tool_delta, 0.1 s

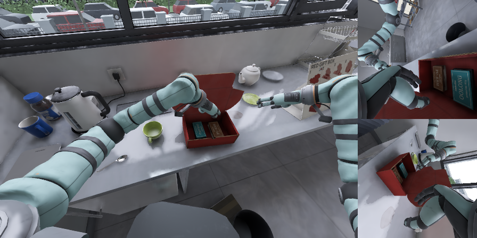R 368 349 378, -1 85 53, -99 -9 13, 44, tips 12 11 105, 18 67 106, 3 68 105. L 121 378 367, 12 84 53, -93 -10 36, 34, tips 13 -15 105, 18 -62 105, 4 -61 106. Base. Head 8 42. Camera 1383, -1 75 66, 100 2 0

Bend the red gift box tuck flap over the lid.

R482510500487492483501t500500500i500500500m500500500 L464497464504497524492t500495499i500502500m500501499 B500500500 E499500
